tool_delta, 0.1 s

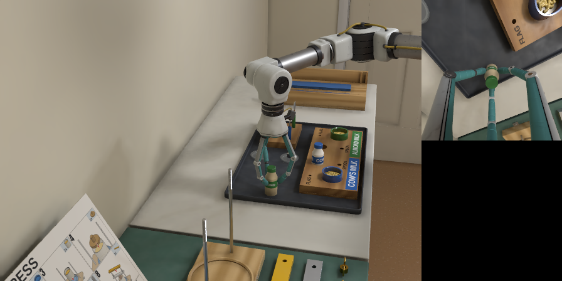R 146 782 1352, 0 100 0, 24 0 -97, 32, tips 0 -22 200, 19 11 200, -19 11 200. Base. Camera 836, -1 44 90, 100 3 0

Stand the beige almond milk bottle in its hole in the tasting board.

R500500500500500500483t500512496i483491494m514492495 B500500500
